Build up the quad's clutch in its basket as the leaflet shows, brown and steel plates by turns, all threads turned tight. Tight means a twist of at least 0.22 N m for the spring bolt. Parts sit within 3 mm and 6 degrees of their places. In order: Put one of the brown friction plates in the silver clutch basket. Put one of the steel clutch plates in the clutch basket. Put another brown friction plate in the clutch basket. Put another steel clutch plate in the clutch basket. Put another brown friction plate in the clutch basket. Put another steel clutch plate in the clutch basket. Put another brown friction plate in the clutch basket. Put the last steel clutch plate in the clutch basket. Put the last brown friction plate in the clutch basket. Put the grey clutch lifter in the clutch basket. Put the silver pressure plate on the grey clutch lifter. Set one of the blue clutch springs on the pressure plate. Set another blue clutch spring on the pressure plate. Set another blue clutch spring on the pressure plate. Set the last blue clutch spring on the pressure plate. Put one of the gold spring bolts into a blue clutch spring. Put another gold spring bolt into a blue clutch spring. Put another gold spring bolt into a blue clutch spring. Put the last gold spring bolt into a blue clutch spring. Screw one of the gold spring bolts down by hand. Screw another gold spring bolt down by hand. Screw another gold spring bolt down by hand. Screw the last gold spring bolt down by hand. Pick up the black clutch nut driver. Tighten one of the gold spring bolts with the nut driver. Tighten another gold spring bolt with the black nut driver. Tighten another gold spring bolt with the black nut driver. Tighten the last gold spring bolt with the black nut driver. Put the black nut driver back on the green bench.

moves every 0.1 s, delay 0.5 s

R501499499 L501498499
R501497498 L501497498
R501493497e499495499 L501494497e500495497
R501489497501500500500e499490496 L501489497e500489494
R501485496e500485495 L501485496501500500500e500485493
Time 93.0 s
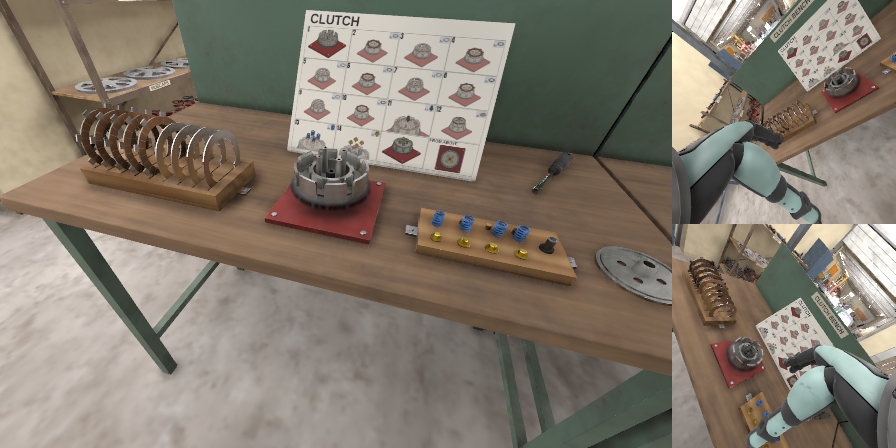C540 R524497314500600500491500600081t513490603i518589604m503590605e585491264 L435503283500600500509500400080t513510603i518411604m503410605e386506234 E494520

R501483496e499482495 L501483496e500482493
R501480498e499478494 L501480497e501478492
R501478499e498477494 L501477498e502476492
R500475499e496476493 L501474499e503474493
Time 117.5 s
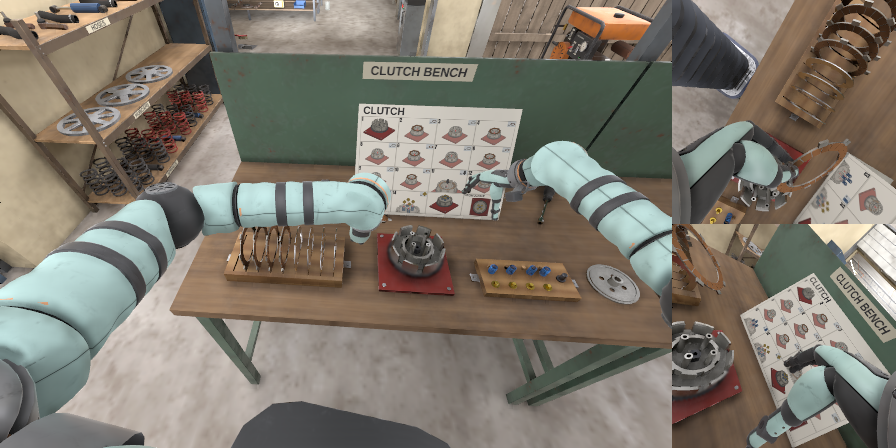C548 R588624378500600500461500592081t513490603i518589604m503590605e604574285 L519624364528540587511408538000t513466604i515455605m506462552e441576321 E511547

L519515498507515494500
L514516498505512495500
L509517499504508496500
L503518500t502490496i500509497
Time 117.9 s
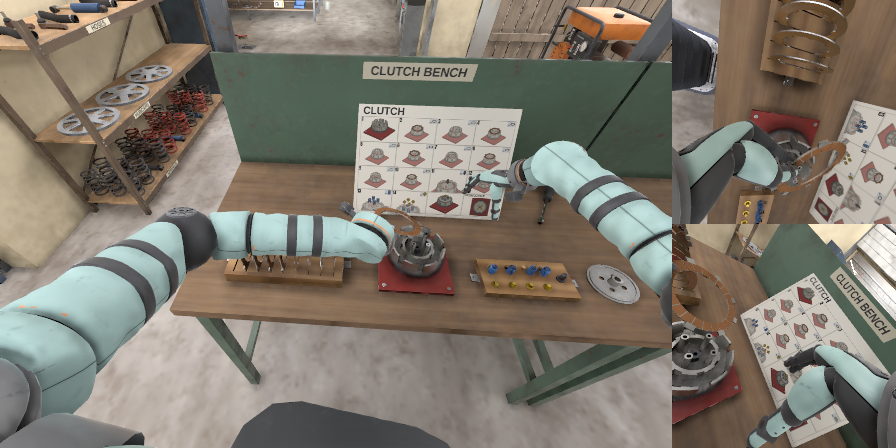C548 R588624378500600500461500592081t513490603i518589604m503590605e604574285 L535632362558519579511402516000t513466604i515455605m506462552e444585318 E511547

L499517499500501499500
L498511500
L498505500
hold
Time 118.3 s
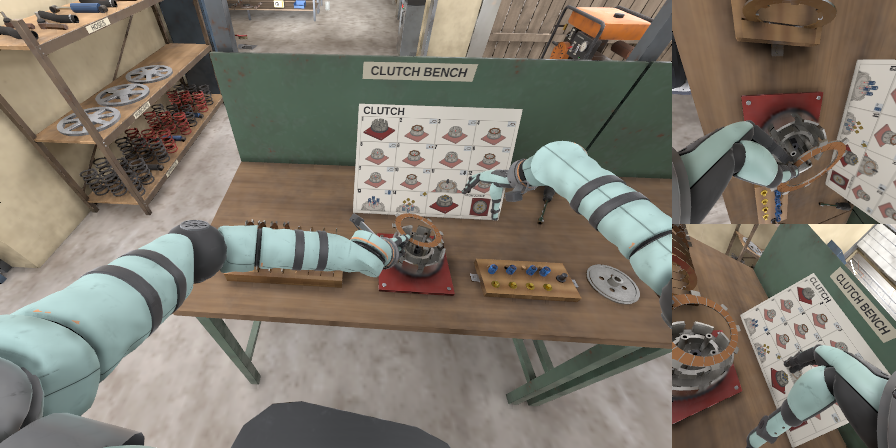C548 R588624378500600500461500592081t513490603i518589604m503590605e604574285 L544639361574507567505400505000t513466604i515455605m505462552e447589315 E511547

hold
L499499499
hold
hold
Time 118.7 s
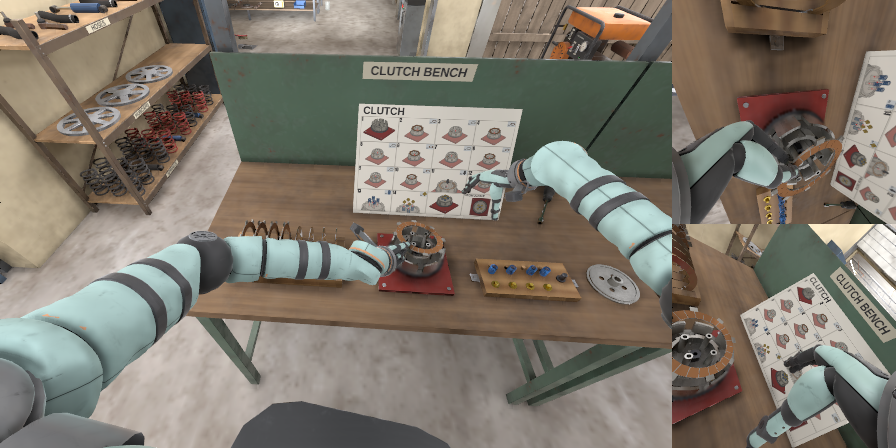C548 R588624378500600500461500592081t513490603i518589604m503590605e604574285 L545646361576505565504400504000t514466604i514455605m506462552e449593313 E511547

hold
hold
hold
L497498499
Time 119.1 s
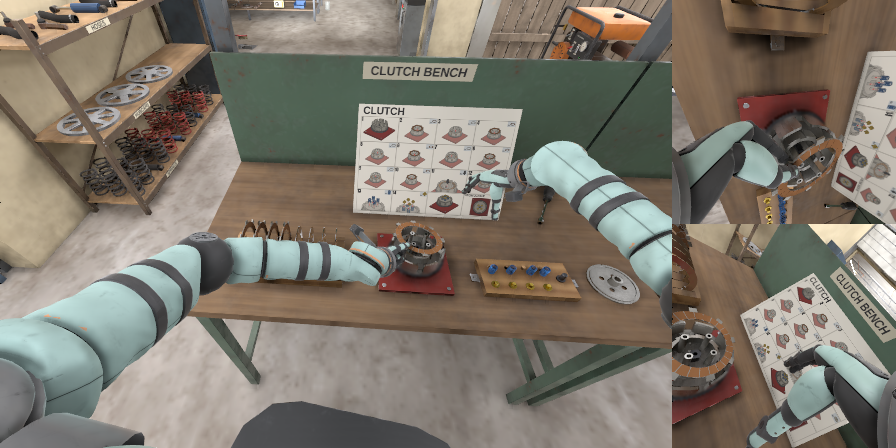C548 R588624378500600500461500592081t513490603i518589604m503590605e604574285 L545646361576505565504400504000t514466604i514455605m506462552e450593313 E511547

L497498499501500500500
hold
hold
hold
